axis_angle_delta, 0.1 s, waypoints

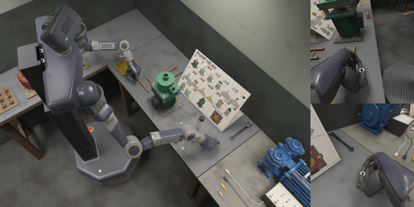R 649 -402 14, 34 29 -90, 66 -75 0, 2, tips 18 34 106, 20 57 108, 7 45 62, -10 42 56, -22 42 51. L 324 158 26, -35 -26 -90, -61 80 0, 2, tips 18 -34 106, 19 -58 108, 6 -45 62, -10 -42 56, -22 -42 51. Base. Camera 186 -902 1466, 14 50 -86, 95 -31 -3

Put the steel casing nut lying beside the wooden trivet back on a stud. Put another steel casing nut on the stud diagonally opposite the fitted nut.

right position: -3.8 4.8 3.8; rotation: 0.83 0.48 0.30 0.1; gripper: 0.0; thumb: 0.1 0.9 -0.4; index: 0.1 -1.0 -0.6; middle: 0.0 0.0 0.0; ring: 0.0 0.0 0.0; little: 0.1 -0.1 0.1
left position: 4.1 -2.3 6.2; rotation: -0.03 0.00 1.00 4.8; gripper: 0.1; thumb: 0.1 -0.9 -0.4; index: 0.2 1.0 -0.5; middle: 0.0 0.1 0.1; ring: 0.0 0.1 0.1; little: 0.0 0.0 0.0
base: 0.0 0.0 0.0
